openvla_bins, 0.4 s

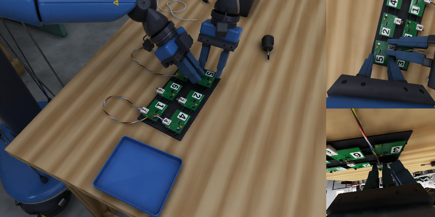R 89 -88 654, 63 68 37, 45 -71 54, 14. L 128 -106 672, -15 82 56, -89 -36 29, 39. Camera 506, -1 -61 -79

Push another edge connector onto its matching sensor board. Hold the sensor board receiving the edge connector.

128 132 132 128 128 128 0 127 131 134 128 128 130 78
